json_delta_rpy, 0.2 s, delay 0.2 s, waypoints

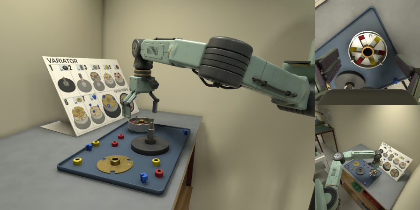R 722 170 64, 0 0 -100, -29 -96 0, 120. Base. Camera 263 764 273, 53 -82 -22, -83 -55 5

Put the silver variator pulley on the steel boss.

{"arm": {"position": {"x": -0.8, "y": 0.5, "z": -8.0}, "rotation": {"roll": 0.1, "pitch": 0.0, "yaw": 0.2}, "grip": 0.95}, "base": {"forward": -0.3, "left": -0.4, "turn_left": 0.0}}
